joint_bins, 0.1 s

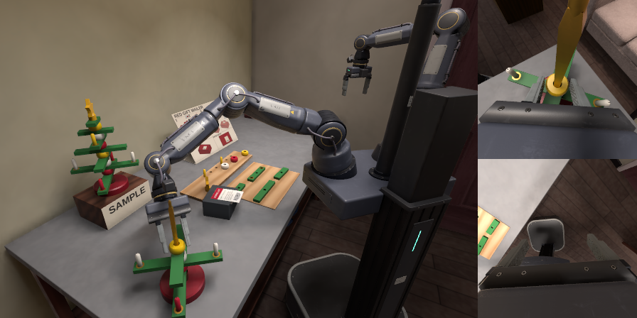R joints -10 11 9 97 -21 79 24, 407 -180 376, 0 0 -100, 0 -100 0, 110. L joints 73 52 -48 58 -3 60 -84, -135 746 155, -68 -10 -73, -14 99 0, 47. Torso joints 576. Base. Camera -653 719 656, 86 -24 -45, -28 -96 -1

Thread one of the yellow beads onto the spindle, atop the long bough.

128 128 128 128 128 128 128 255 128 128 128 128 128 128 128 124 128 128 128 128
